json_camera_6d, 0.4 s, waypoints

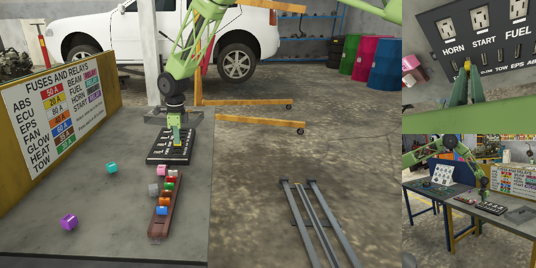R -91 38 999, 2 91 42, 7 -42 90, 8. Base. Camera 510, -2 -91 -42
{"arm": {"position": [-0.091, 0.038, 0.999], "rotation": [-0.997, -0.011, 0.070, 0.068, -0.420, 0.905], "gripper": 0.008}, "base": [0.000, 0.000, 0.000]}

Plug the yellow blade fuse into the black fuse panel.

{"arm": {"position": [-0.091, 0.041, 1.000], "rotation": [-0.997, -0.011, 0.070, 0.068, -0.420, 0.905], "gripper": 0.000}, "base": [0.000, 0.000, 0.000]}
